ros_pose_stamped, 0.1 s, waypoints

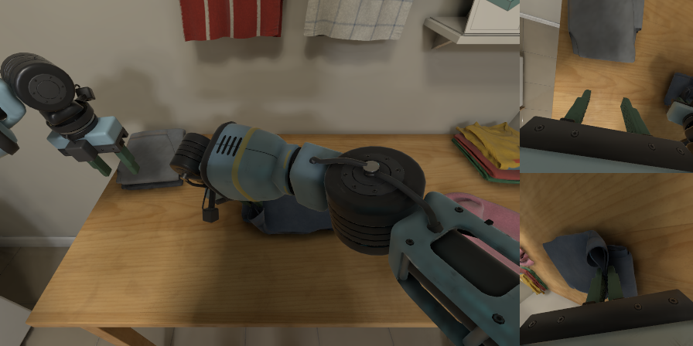R 567 11 45, 15 -53 -84, 6 85 -52, 7. L 572 300 156, 14 -11 -98, -1 -99 11, 55. Base. Head 0 45. Camera 193 0 520, 71 0 -71, 0 -100 0
right_pose: {position: {x: 0.5668, y: 0.0109, z: 0.0454}, orientation: {x: 0.007, y: 0.958, z: -0.273, w: 0.082}}
right_gripper: {position: 0.0071}
left_pose: {position: {x: 0.5716, y: 0.3005, z: 0.1556}, orientation: {x: 0.996, y: -0.001, z: 0.071, w: 0.057}}
left_gripper: {position: 0.0545}
base: {forward: 0.0000, left: 0.0000, turn_left: 0.000}
head: {pan: -0.001, tilt: 0.784}

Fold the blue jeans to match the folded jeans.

right_pose: {position: {x: 0.5665, y: 0.0132, z: 0.0478}, orientation: {x: 0.008, y: 0.961, z: -0.260, w: 0.089}}
right_gripper: {position: 0.0268}
left_pose: {position: {x: 0.5716, y: 0.3026, z: 0.1557}, orientation: {x: 0.996, y: -0.001, z: 0.069, w: 0.057}}
base: {forward: -0.0001, left: 0.0000, turn_left: 0.000}
head: {pan: -0.001, tilt: 0.770}
